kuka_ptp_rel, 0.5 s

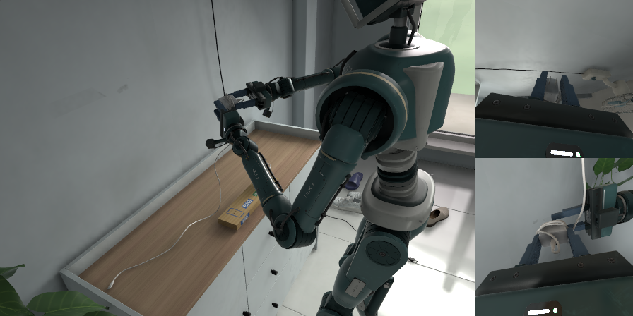R joints 59 48 -74 109 13 0 39, 525 -22 392, 52 85 0, -82 50 -29, 50. L joints 16 17 -31 108 -26 -6 -40, 551 40 387, 80 -51 31, -26 18 95, 27. Torso joints 485. Base. Camera -104 895 809, 49 -71 -50, -84 -53 -8

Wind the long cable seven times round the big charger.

R: GRIP(40.2)
L: PTP_REL {A1 2.87, A2 -1.39, A3 -0.85, A4 -2.86, A5 0.16, A6 -0.24, A7 0.07}
